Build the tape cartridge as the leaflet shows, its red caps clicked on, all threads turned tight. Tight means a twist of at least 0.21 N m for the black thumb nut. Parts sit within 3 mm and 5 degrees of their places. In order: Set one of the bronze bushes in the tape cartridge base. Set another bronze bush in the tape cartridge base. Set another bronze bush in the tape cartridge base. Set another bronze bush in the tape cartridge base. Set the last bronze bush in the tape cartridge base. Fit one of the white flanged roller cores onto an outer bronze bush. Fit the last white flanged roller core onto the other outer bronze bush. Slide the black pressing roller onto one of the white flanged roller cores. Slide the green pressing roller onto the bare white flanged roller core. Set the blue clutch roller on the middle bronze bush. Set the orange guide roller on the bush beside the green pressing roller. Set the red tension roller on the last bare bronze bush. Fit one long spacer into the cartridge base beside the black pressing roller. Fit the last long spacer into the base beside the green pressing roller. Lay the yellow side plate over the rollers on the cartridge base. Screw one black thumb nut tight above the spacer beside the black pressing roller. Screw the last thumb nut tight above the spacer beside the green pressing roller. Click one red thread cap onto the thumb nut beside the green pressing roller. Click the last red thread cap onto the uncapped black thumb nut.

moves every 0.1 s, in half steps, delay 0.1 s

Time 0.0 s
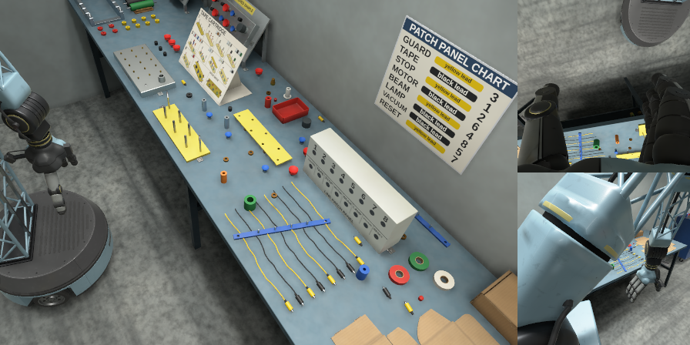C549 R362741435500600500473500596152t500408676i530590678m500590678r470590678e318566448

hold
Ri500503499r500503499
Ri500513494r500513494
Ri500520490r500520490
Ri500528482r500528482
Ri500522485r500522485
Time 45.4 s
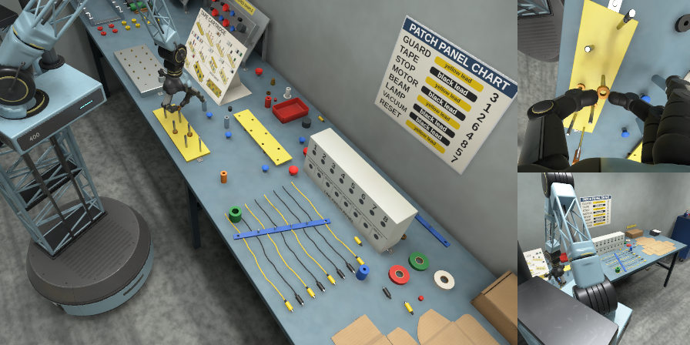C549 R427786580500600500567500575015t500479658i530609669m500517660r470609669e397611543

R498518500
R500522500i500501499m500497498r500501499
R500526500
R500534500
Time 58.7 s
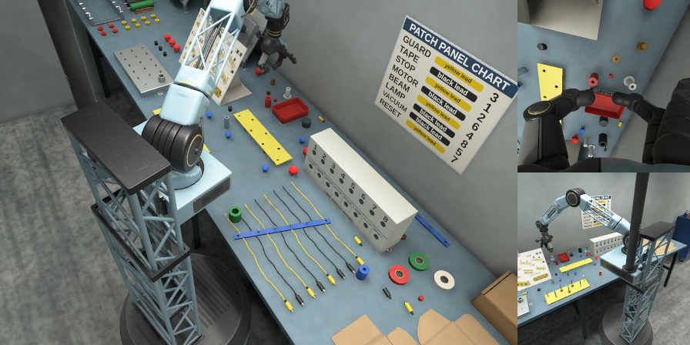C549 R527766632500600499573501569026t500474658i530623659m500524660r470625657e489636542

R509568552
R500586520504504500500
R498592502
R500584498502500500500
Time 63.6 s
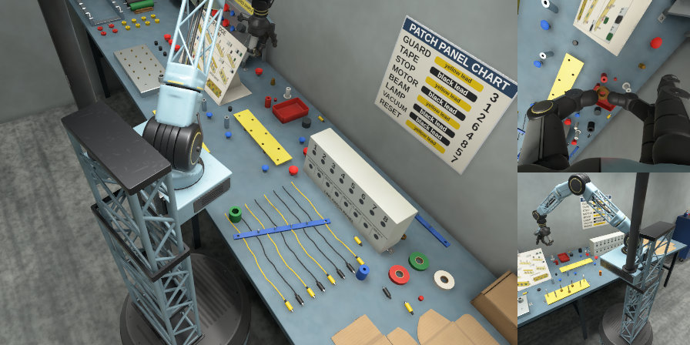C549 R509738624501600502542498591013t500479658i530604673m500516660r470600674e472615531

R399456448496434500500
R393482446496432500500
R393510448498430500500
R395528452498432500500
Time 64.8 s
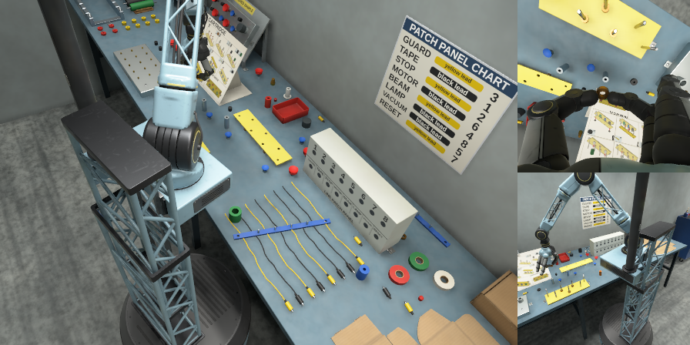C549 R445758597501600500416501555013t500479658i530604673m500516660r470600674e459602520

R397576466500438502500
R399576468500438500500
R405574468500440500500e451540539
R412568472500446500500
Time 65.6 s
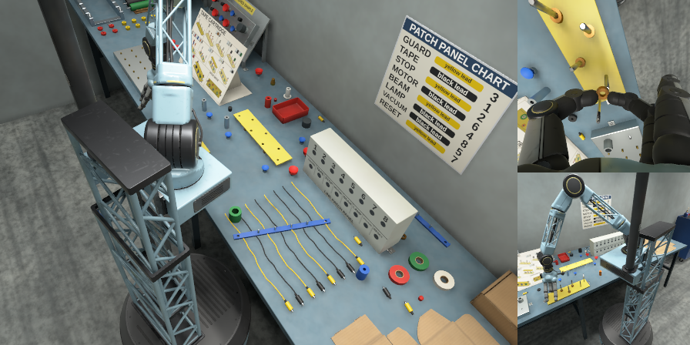C549 R412784587501600500401501487013t500479658i530604673m500516660r470600674e444617536

hold
R502500500
hold
R500506500
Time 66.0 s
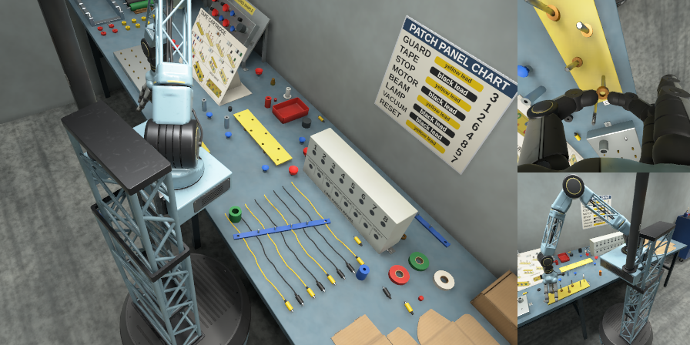C549 R410785587500600500401500483013t500479658i530604673m500516660r470600674e444618536

R500510502
R500516502
R500520502
R500524498
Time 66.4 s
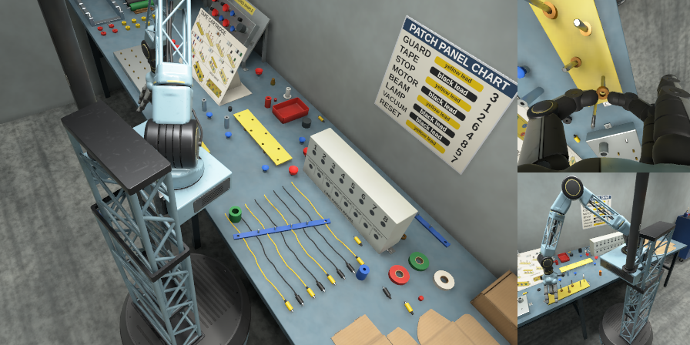C549 R410788587500600500401500484013t500479658i530604673m500516660r470600674e443619537

R500528498
R502538500
R502548500
R502554500
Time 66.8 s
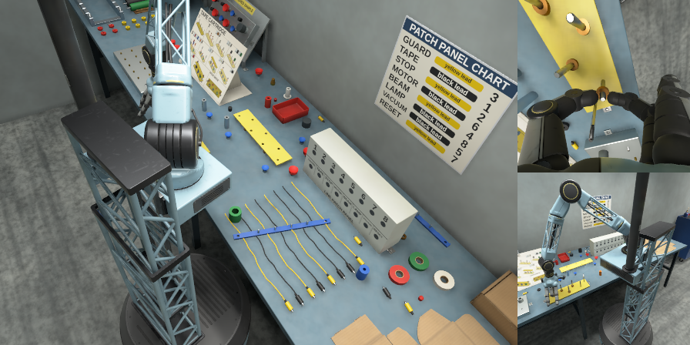C549 R410795587500600500401500484013t500479658i530604673m500516660r470600674e442624540

R500552500502500500500
R502540500
R502522500i500506496m500496498
R502510498t500501499i500503499m500498499
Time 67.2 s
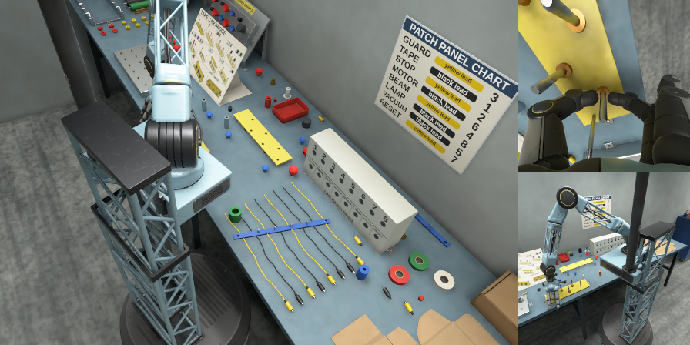C549 R410804587500600500401500484013t500479658i530604673m500516660r470600674e439631545

R500506498t500499500i500501500m500500499
Ri500499501m500501500
R502502500t500498500
R500500500m500502501
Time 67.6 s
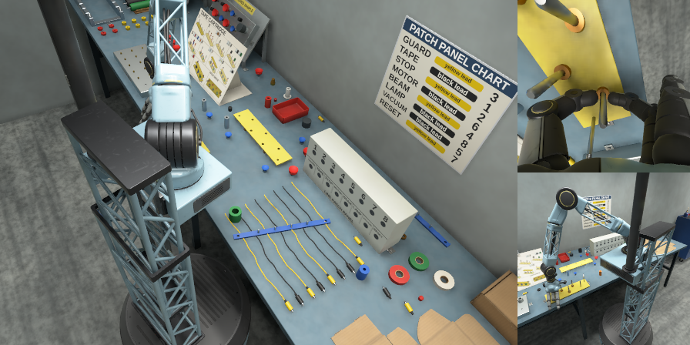C549 R410805587500600501401500484014t500479658i530605672m500517659r470600674e438632546

Rt500497500i500503498m500504500r500503498
Rt500495500i500507495m500507500r500508495
Rt500497500i500511492m500506500r500515490
Ri500514489m500503500r500516489
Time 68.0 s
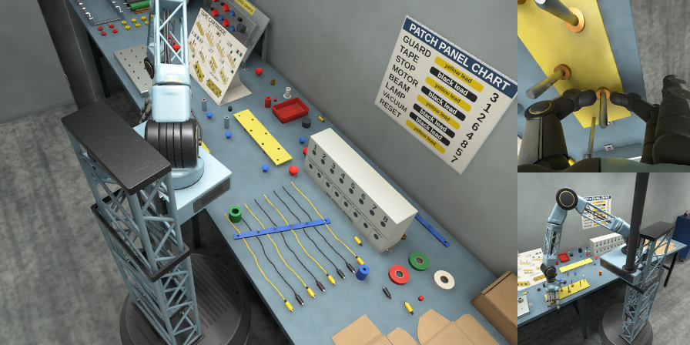C549 R410805587500600501401500484023t500475658i530608670m500522660r470605671e438632546

R500496500498500502500i500512491r500514490
R502488500498500510500i500510492r500510493
R504476500498500514500i500506495r500507495
R506460500r500504497
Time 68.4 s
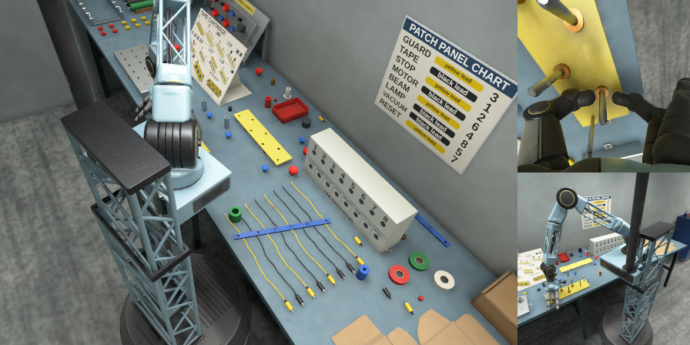C549 R410804587496600500401496484026t500474658i530623659m500524660r470622659e442632546

R500446500i500502498
R496430500r500501499
R510416494500504500500t500497500i500503497m500503500
R534404481500516500500t500494500m500506500
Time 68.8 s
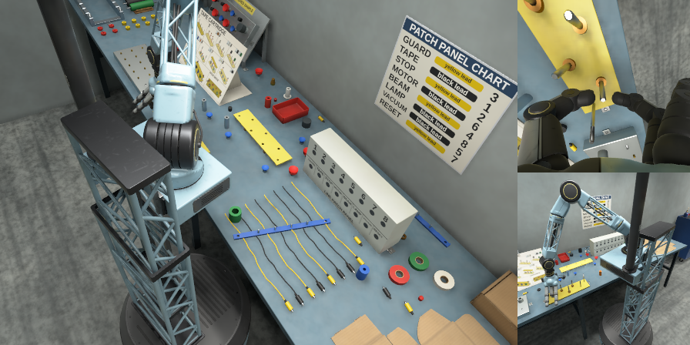C549 R410792587494600500402494484026t500474658i530622659m500524660r470624658e449625542

R563410463500528502500t500490500m500510500
R589436448498540502500t500490502m500510502
R607462436498548500500
R613474434498552500500t500496501
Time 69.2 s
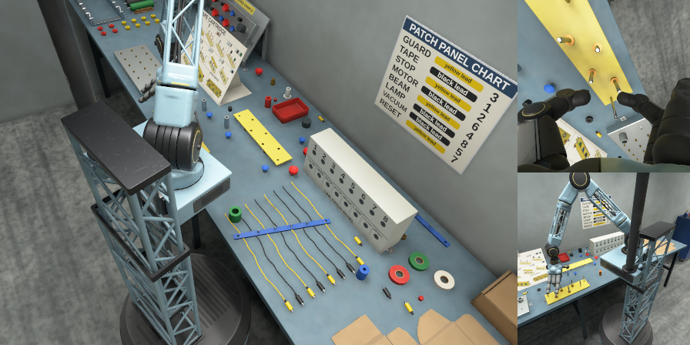C549 R421777580493600501400493501042t500467658i530622659m500532660r470625657e457609528

R613472432498552500500m500501500
R615474432498552500500
R615474434498552500500
R613474434498552500500
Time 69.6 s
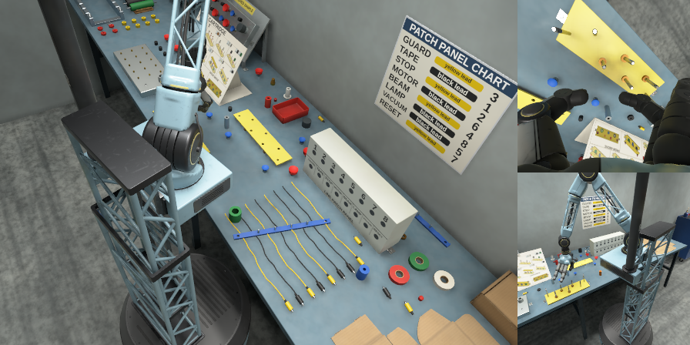C549 R447770565493600504410492542049t500463659i530622659m500535661r470625657e466599515

R615474434498552500500
R615476432498552498500
R613476432498552498500
R611476434500552500500e525472438
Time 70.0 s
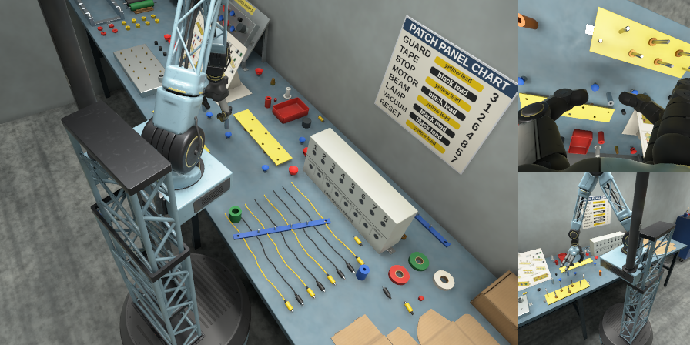C549 R470765550495600506432493573049t500463659i530622659m500535661r470625657e475591502

R615474434500552500500e527474438
R615476434498552500500e527478438
R613476432498552498500e525482442
R613476434498552498500e521484444
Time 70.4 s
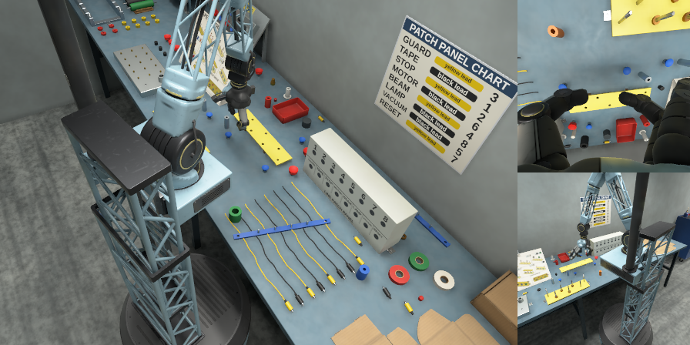C549 R493760536497600507464492593049t500463659i530622659m500535661r470625657e481586488

R615476434498552498500e517486450
R615478432498552500500e515490454
R613476434500552500500e515490458
R613476434500552498500
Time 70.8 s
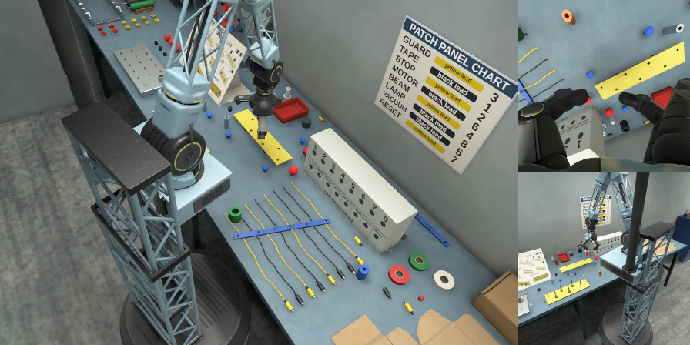C549 R516755522499600508500492600049t500463659i530622659m500535661r470625657e486583477

R613476434498552498500
R613478432498552500500
R615478434498552498500
R613480432496552494500
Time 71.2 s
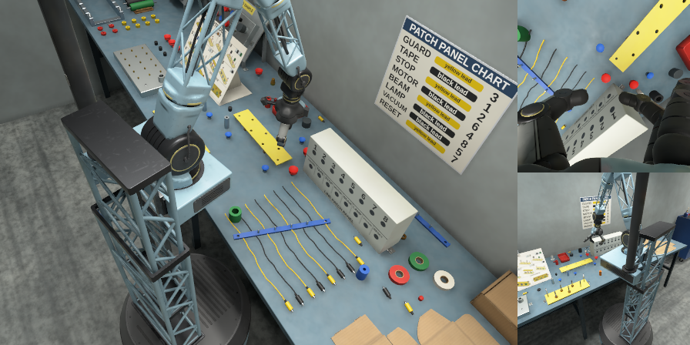C549 R540750508502600507537492592049t500463659i530622659m500535661r470625657e490582469

R613484436494552492500
R613490436494552492500
R615496434492552492500
R615498434492552492500
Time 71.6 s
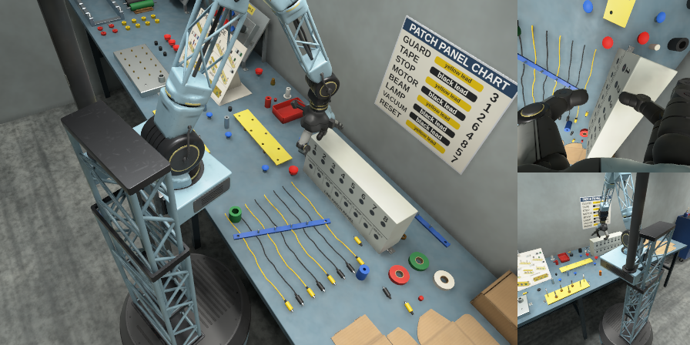C549 R563747494508600503569493572049t500463659i530622659m500535661r470625657e494584469

R615500436492552494500
R615500436490552494500
R617500436490552494500
R617502438490552496500
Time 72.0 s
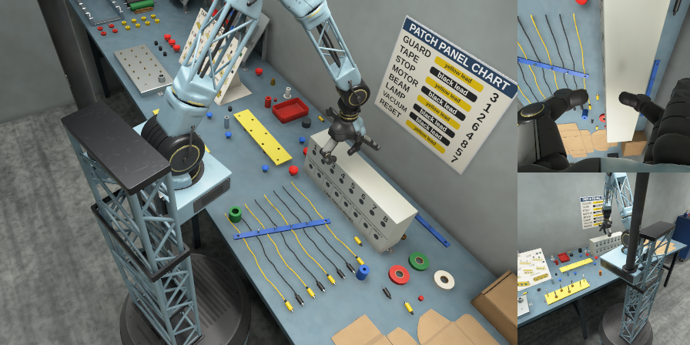C549 R587747479510599494591494542049t500463659i530622659m500535661r470625657e504589474

R617504438490552496500
R617506436490552496500
R617504436490552498500
R617504436490552498500
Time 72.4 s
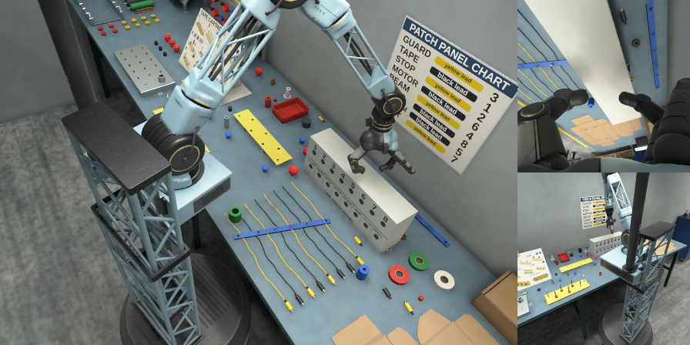C549 R610747465507598484600494505049t500463659i530622659m500535661r470625657e518600481

R617506434490552500500
R617506434490552500500
R613508434492552500500
R605512440492548500500
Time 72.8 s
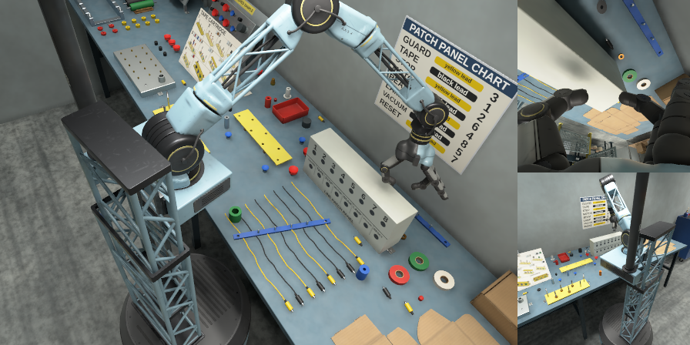C549 R634748451498597476595494468049t500463659i530622659m500535661r470625657e536618485

R589518450494540502500
R567524463496528502500
R542524475498518500500
R518514488498508498500
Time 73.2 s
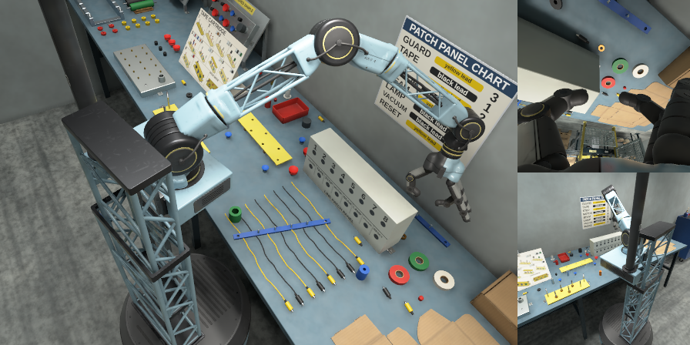C549 R651752441489596474583495445049t500463659i530622659m500535661r470625657e553638480

hold
R498498500
hold
R502506496t500497504m500503504e502506504
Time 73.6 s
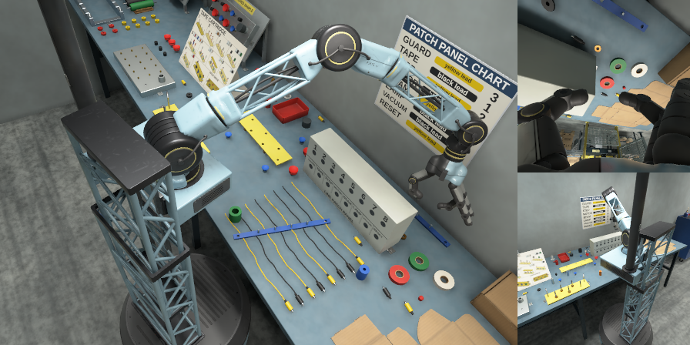C549 R652753440489596474582493443049t500463659i530622659m500535661r470625657e555641479

R508518494502502500500t500493509m500506509e508518500
R514532494502502498500t500492513m500509514
R520544490504502498500t500490513m500505510
R520550490504502498500t500490509m500510508
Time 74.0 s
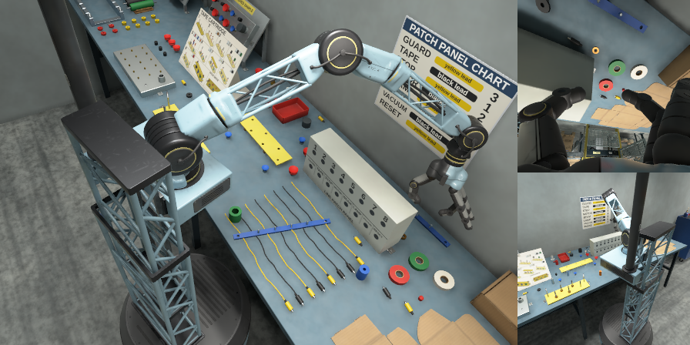C549 R654758439490596475581494442064t500456669i530622659m500543673r470625657e557644479

R516556488504502498500t500490505m500511504
R512560492506502496500t500493501
R504564496506502496500
R500564498506502496500t500498499
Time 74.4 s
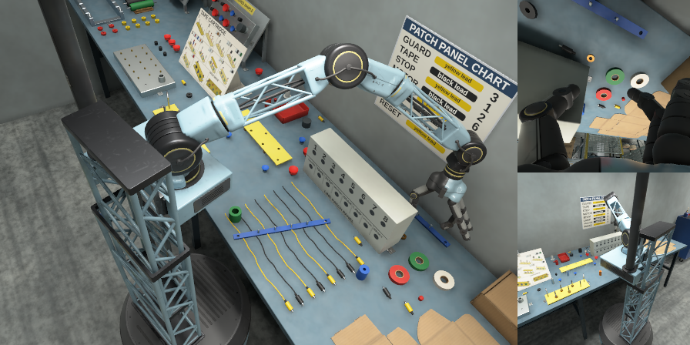C549 R657768437490597478580495441085t500445677i530622659m500553678r470625657e561652475

R498566500504502498500
R500564500t500499500
R500560500
R500552500
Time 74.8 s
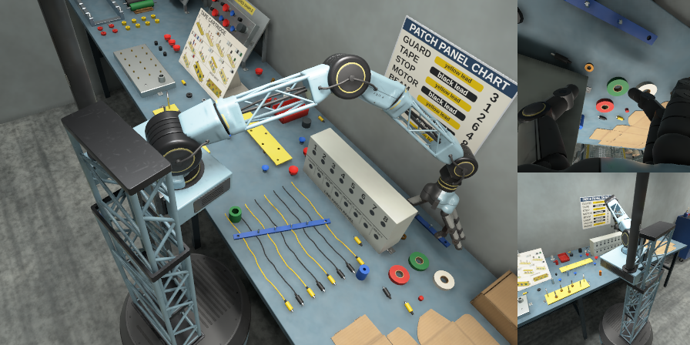C549 R657783437491598481580495440088t500443676i530622659m500555678r470625657e564659473

R500542500
R500534500
R500526500
R498518500
